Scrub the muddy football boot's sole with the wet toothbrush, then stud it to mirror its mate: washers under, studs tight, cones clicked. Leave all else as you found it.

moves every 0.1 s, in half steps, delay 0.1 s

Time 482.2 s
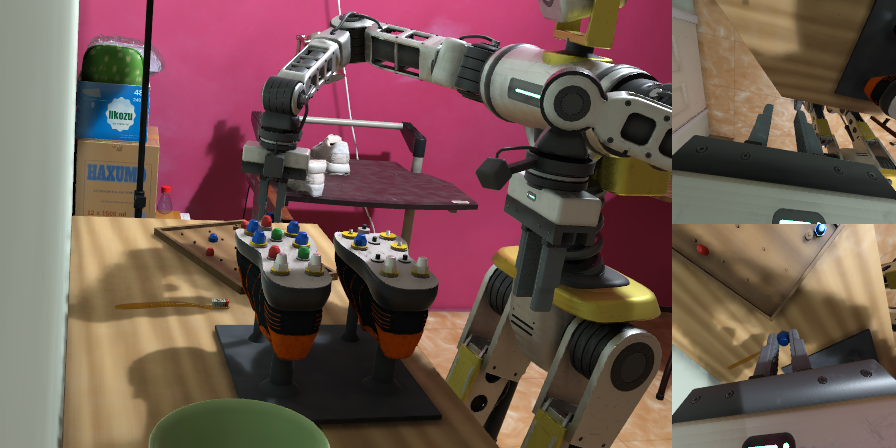C517 R483610600499600501600501503016e510533664 L561582457500600500474500597030e630543444

R536460457501426498500e486480481
R536460457499426497500e486474477
R539460456498426499500
R539460456500426500500
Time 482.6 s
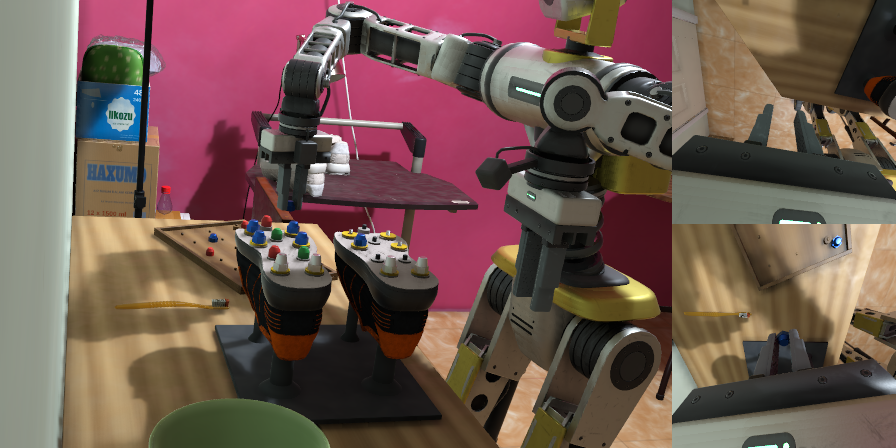C517 R492601591500600500583500556016e507529660 L561582457500600500474500597030e630543444

R537460455500426500500
R539460456501428498500
R539462456501428498500
R540464454500426500500e485474459
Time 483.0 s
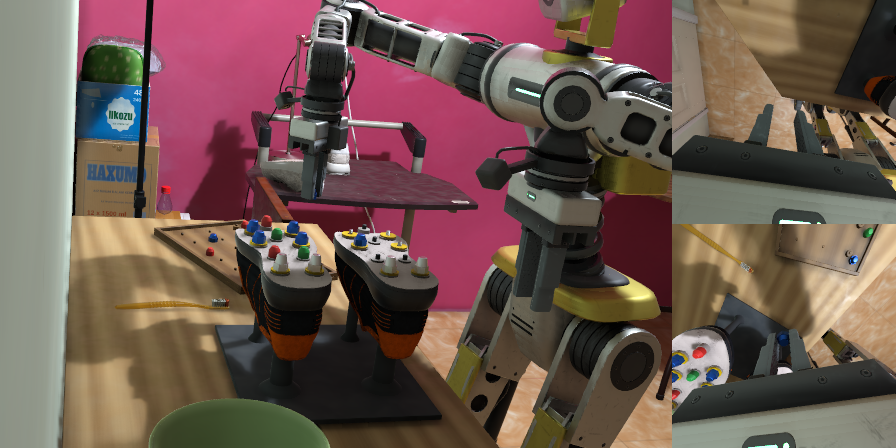C517 R500592581500600501540500592016e504525653 L561582457500600500474500597030e630543444

R540470452500426500500e485474450
R543474451500426500500e484480445
R544478449501426498500e484484445
R544482449500426500500e486488442
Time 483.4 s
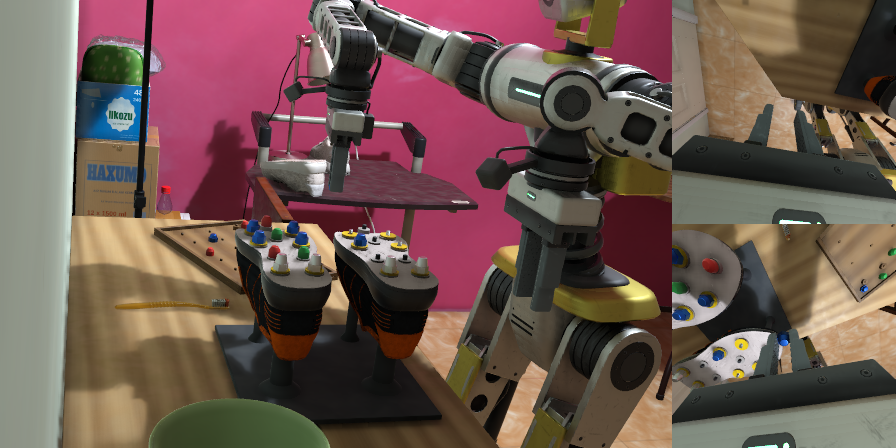C517 R510585570499600501484499599016e500520642 L561582457500600500474500597030e630543444

R545488447498428499500e488492438
R545494446499428497500e488494436
R545498446501426498500
R547500446500426500500
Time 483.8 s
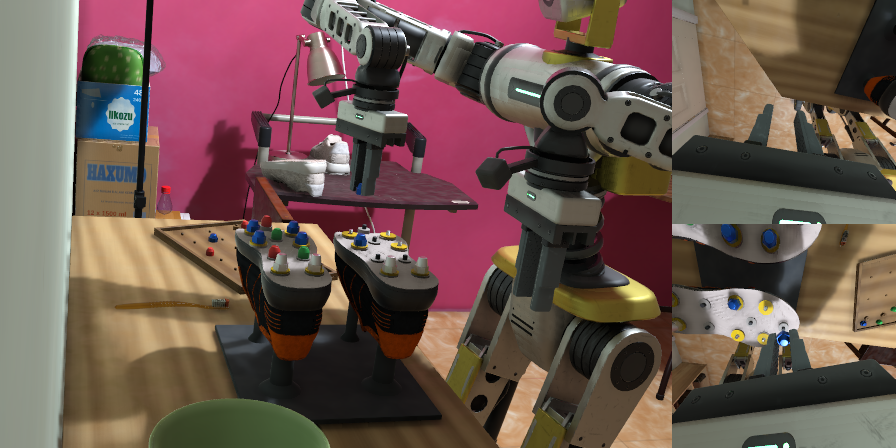C517 R518583560500600500439500580016e498517628 L561582457500600500474500597030e630543444

R545502446498426499500
R544504449498428499500
R540512454500434500500
R534522462500442500500e504510445
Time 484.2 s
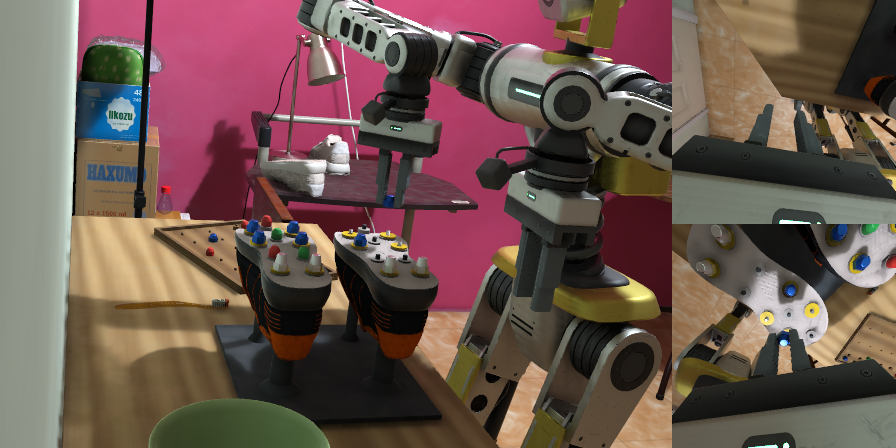C517 R528583548500600500406500535016e497519612 L561582457500600500474500597030e630543444

R521532476498458499500
R509540489498474499500
R502536496500488500500
R500526500500496500500
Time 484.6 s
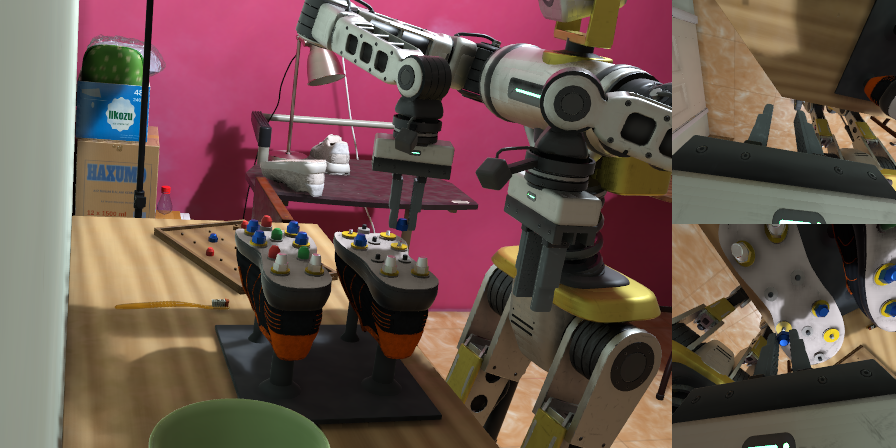C517 R534591543500600500400500500016e497523604 L561582457500600500474500597030e630543444

R500514500
hold
hold
hold
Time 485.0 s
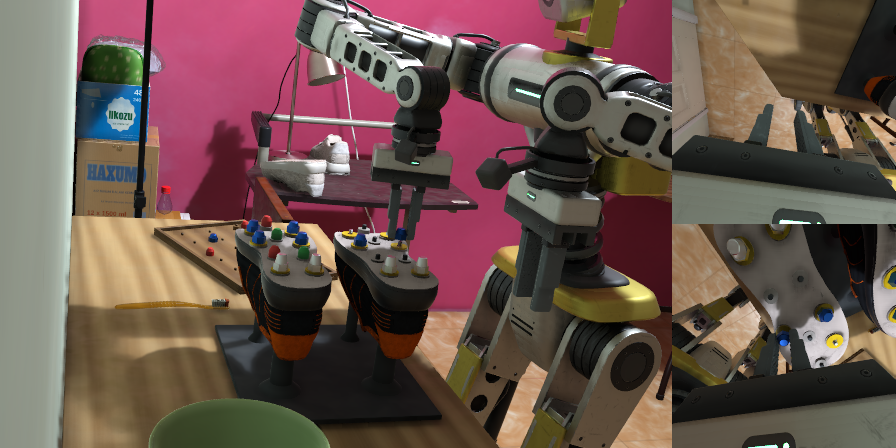C517 R534594543500600500400500500016e497525603 L561582457500600500474500597030e630543444

hold
R501502503
R501506503
R502508501
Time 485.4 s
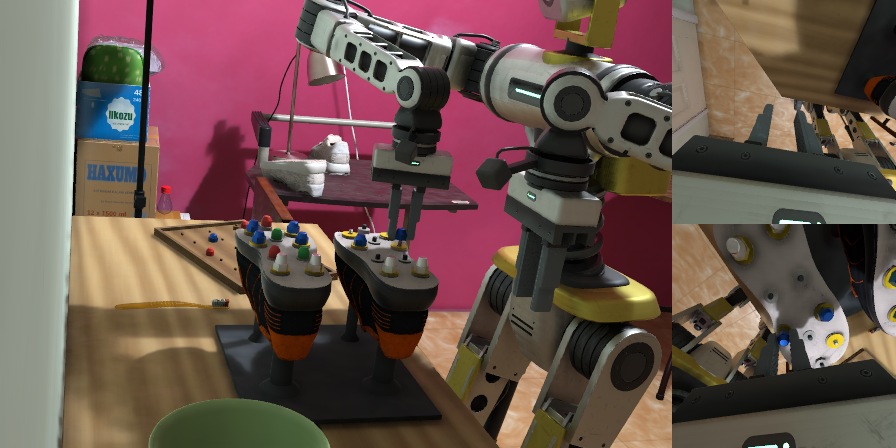C517 R534594543500600500400500500016e497525603 L561582457500600500474500597030e630543444

R500508500
R500510500
R500508500
R500500500
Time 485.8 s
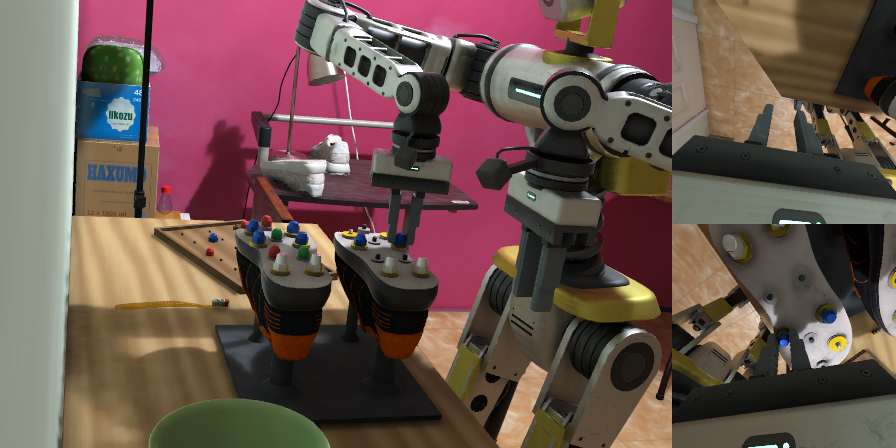C517 R534596543500600500400500500016e497526603 L561582457500600500474500597030e630543444

hold
hold
hold
hold
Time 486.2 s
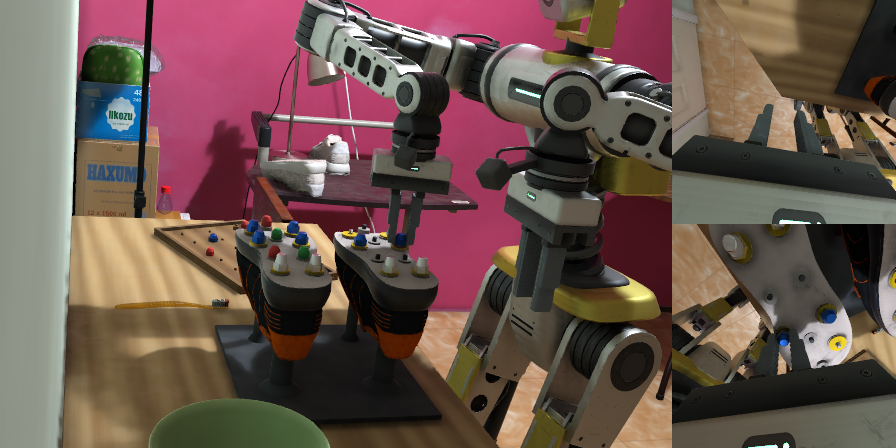C517 R534596543500600500400500500016e497526603 L561582457500600500474500597030e630543444

hold
R500500500500508500490
R500500500499546502500
R500500500499586502500
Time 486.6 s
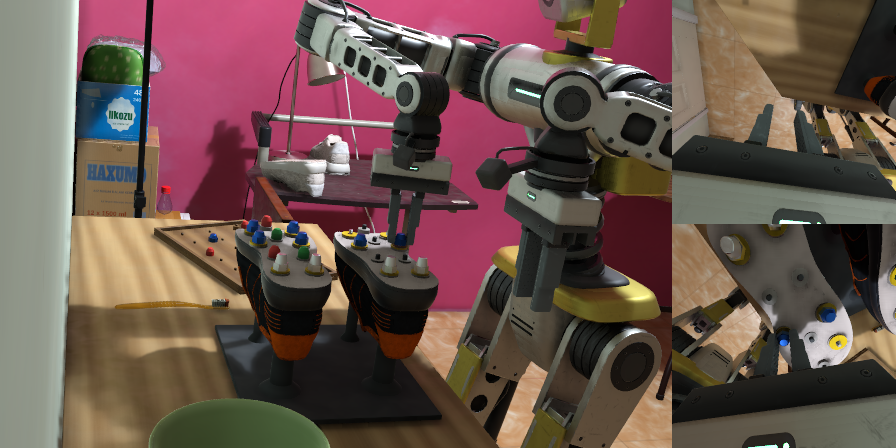C517 R534596543500600500400500507016e497526603 L561582457500600500474500597030e630543444

R500500500500604500500
R500500500500608500500
R500500500500608500500e503488497
R500500500500606500500
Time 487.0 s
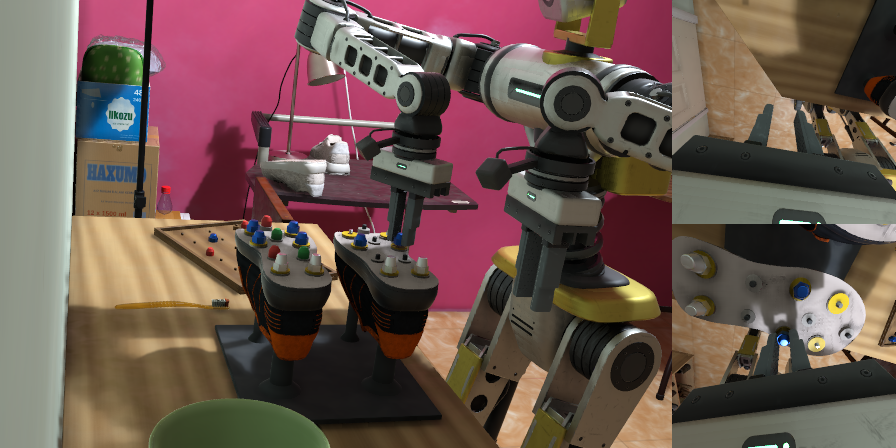C517 R534596543500600500434500575016e497525603 L561582457500600500474500597030e630543444

R500500500500606500500
R500500500500608500500
R500500500500608500500e503486497
R500500500500608500500
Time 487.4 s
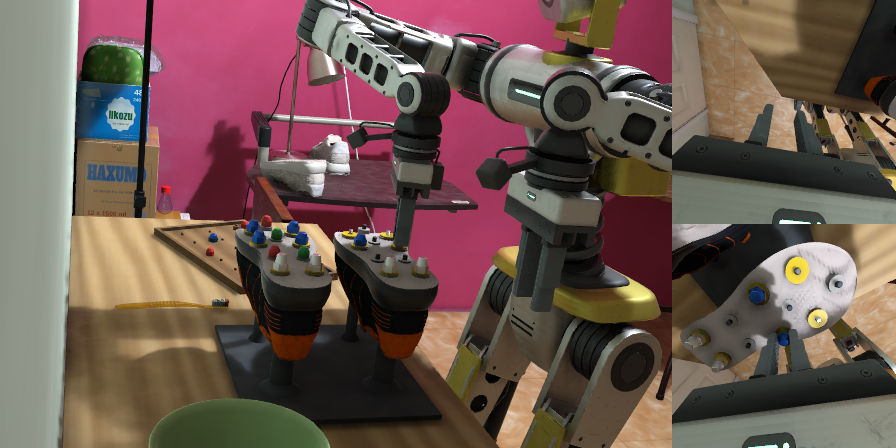C517 R534596543500600500509500600016e497523602 L561582457500600500474500597030e630543444

R500500500500608500500
R500500500500608500500
R500500500500608500500
R500500500500608500500e503488499
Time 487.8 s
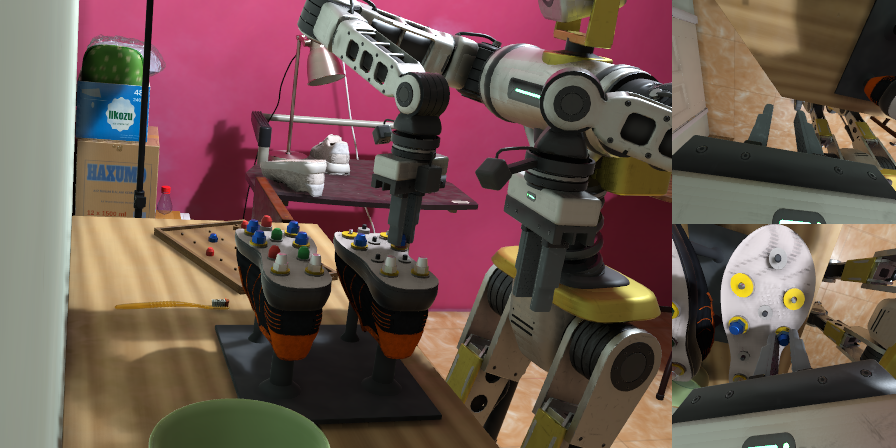C517 R534596543500600501573500569016e498521602 L561582457500600500474500597030e630543444

R500500500500608500500
R500500500500608500500
R500500500500606500500e505484498
R500500500500606500500
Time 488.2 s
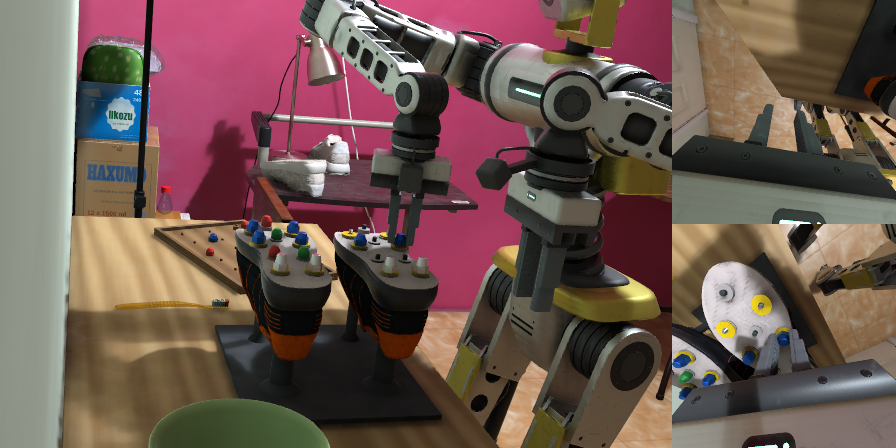C517 R534596543500600500599500484016e498519602 L561582457500600500474500597030e630543444

R500500500500608500500
R500500500500608500500
R500500500500608500500
R500500500500608500500e509480495
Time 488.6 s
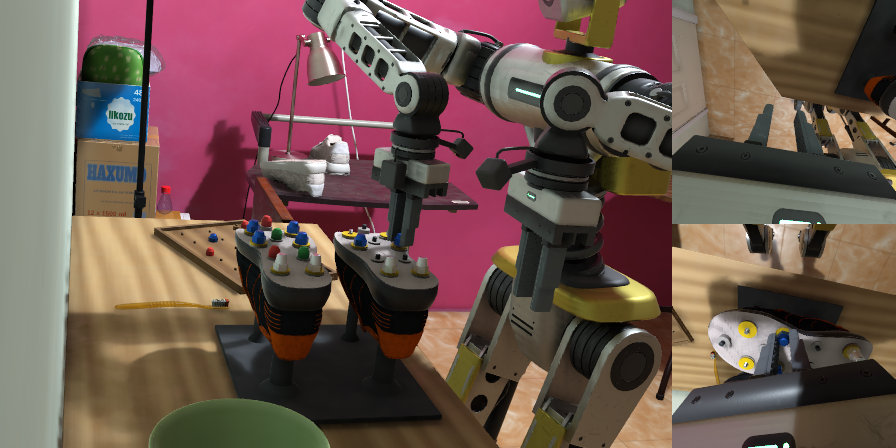C517 R534596543500600500556500417016e499516601 L561582457500600500474500597030e630543444

R500500500500608500500
R500500500500608500500
R500500500500606500500
R500500500500600500500
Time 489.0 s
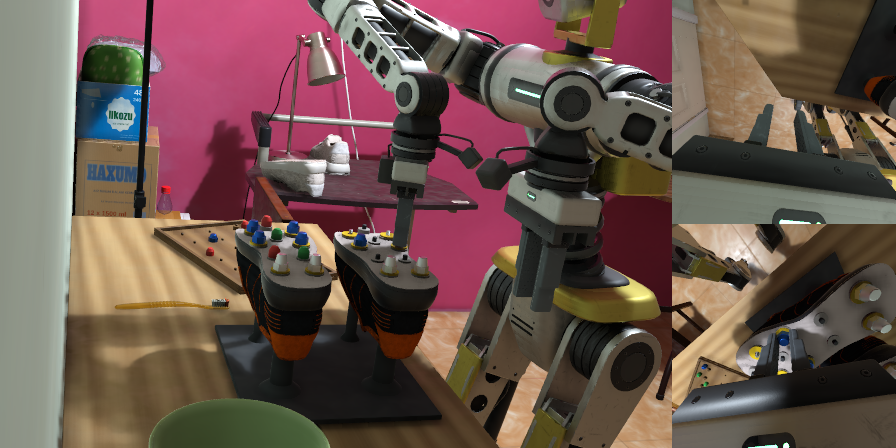C517 R534596543500600499478499403016e501512600 L561582457500600500474500597030e630543444

R500500500500562500500
R500500500500522500500
hold
hold
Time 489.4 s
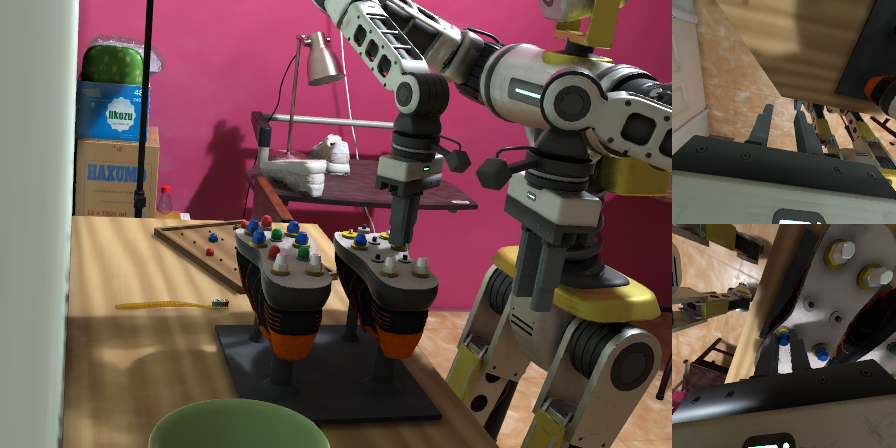C517 R534596543500600499443500418016e502510600 L561582457500600500474500597030e630543444

R500500500500500500511
hold
hold
hold
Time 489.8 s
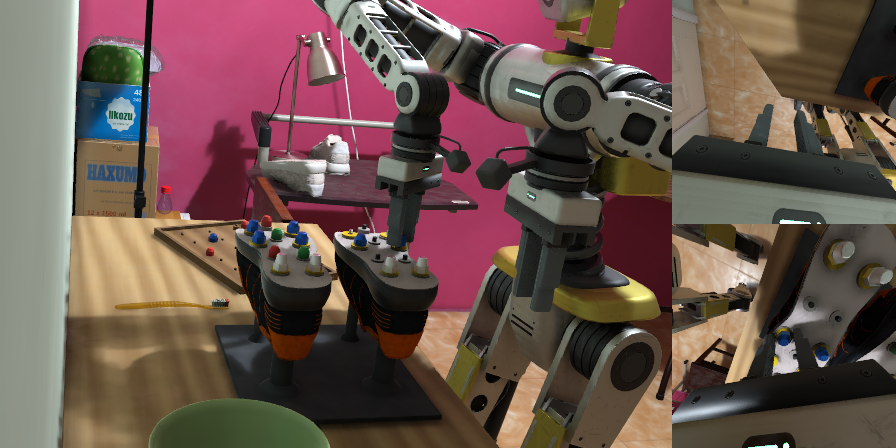C517 R534596543500600499443500418027e502510600 L561582457500600500474500597030e630543444

R500500500500492500500
R500500500500452500500
R500500500502408501500
R500500500502388501500e496512498
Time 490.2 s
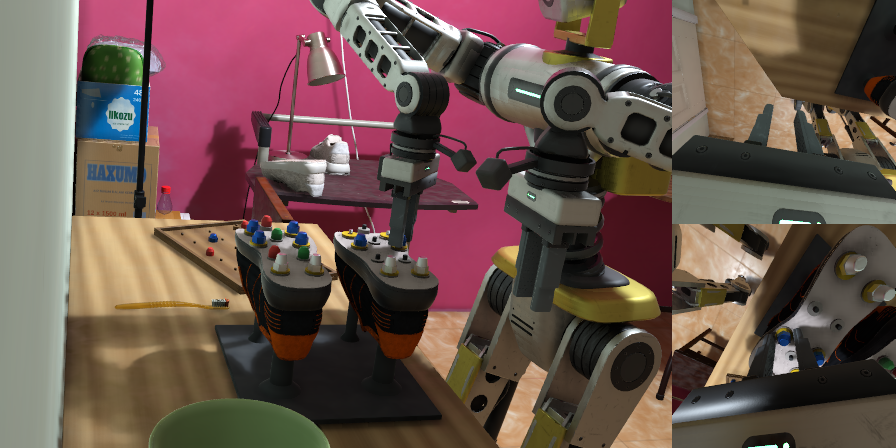C517 R534596543500600500465500406027e502511600 L561582457500600500474500597030e630543444

R500500500500386500500
R500500500500386500500
R500500500500386500500
R500500500500386500500
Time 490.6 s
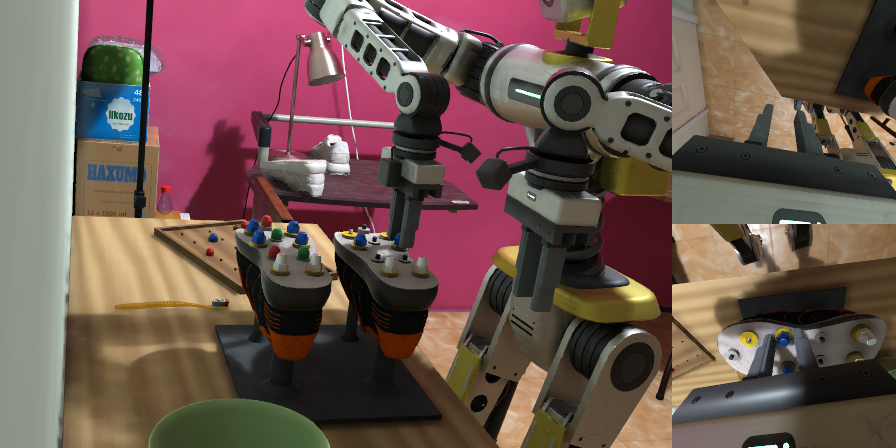C517 R534596543500600500549500413027e500514601 L561582457500600500474500597030e630543444

R500500500500384500500
R500500500500384500500e497510501
R500500500500386500500
R501500498500386500500
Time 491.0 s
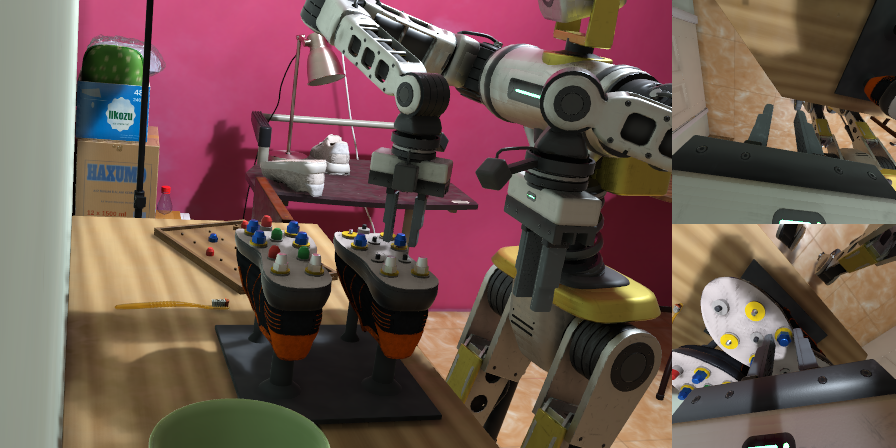C517 R534596543500600500598500482027e499518601 L561582457500600500474500597030e630543444

R500500500500384500500
R500500500500384500500
R500500500500386500500e497508503
R500500500500386500500
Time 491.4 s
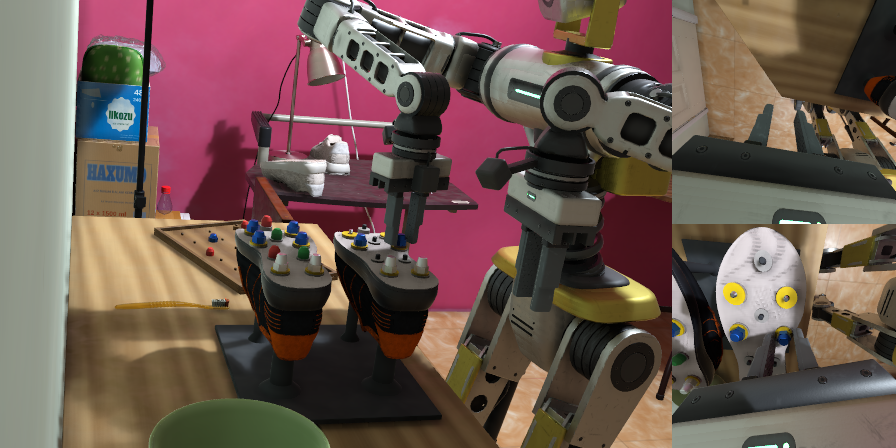C517 R534596543500600500577500564027e498521602 L561582457500600500474500597030e630543444

R500500500500386500500
R500500500500386500500
R500500500500384500500e500504500
R500500500500384500500
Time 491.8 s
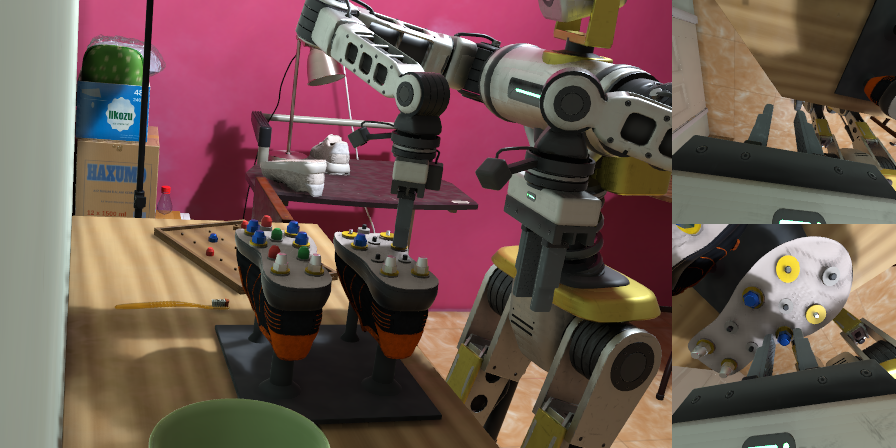C517 R534596543500600500501500600027e497523602 L561582457500600500474500597030e630543444

R500500500500386500500
R500500500500386500500
R500500500500386500500
R500500500500386500500e500502500
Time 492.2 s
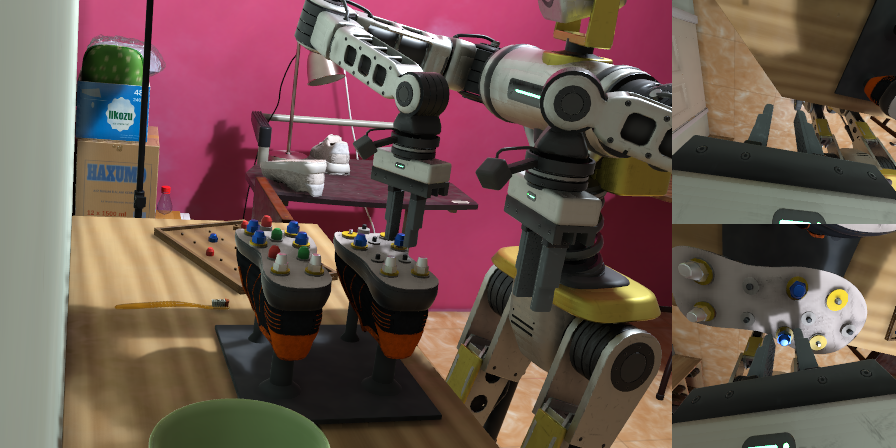C517 R534596543500600500424501565027e497525603 L561582457500600500474500597030e630543444

R500500500500392500500
R500500500502432501500
hold
hold
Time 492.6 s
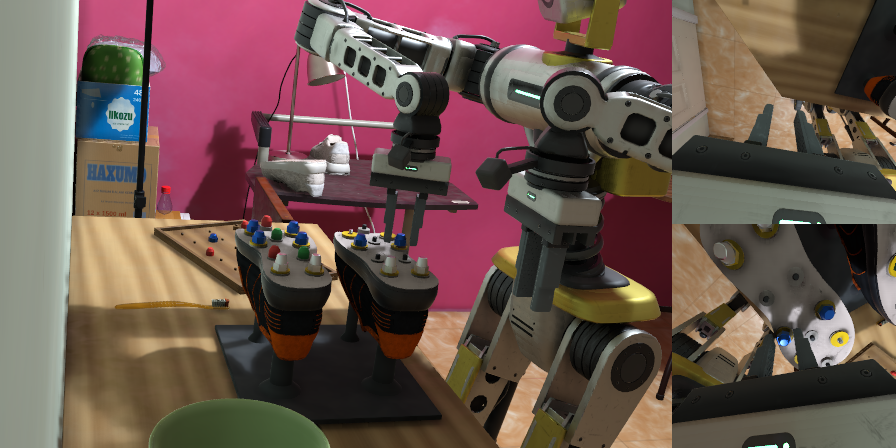C517 R534596543500600500400500509027e497526603 L561582457500600500474500597030e630544444

hold
R500500500498500499473
hold
R502500501500500500500
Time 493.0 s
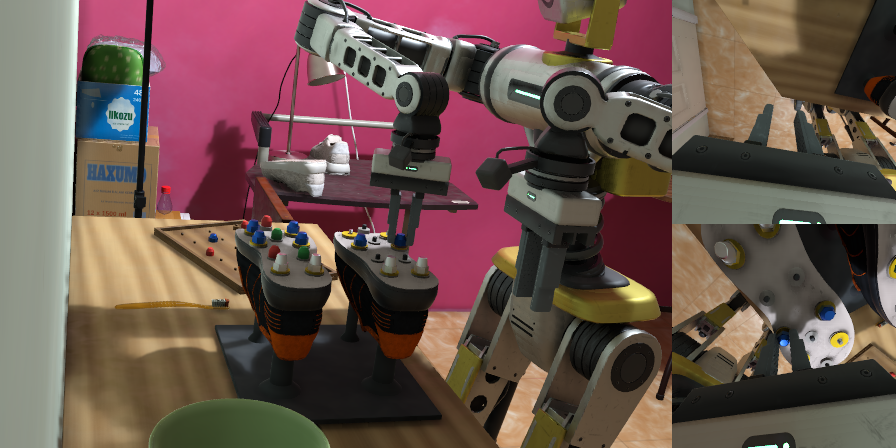C517 R534596543500600500400500508016e497526603 L561582457500600500474500597030e630544444

hold
R500500500500526500500
R500500500499572502500
R500500500499604502500
